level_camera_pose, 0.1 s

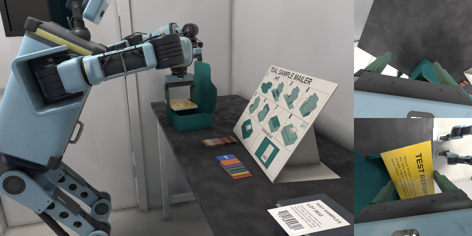R 1 291 1161, 0 100 -1, -95 0 -31, 99. L 70 203 1457, 1 100 0, 61 -1 -79, 110. Base. Camera 1235, -1 30 95, 100 5 0
R500573540500600499405500469099 L518551614501600500561499421110 B500500500

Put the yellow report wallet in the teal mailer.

R501573549501600500405501470096
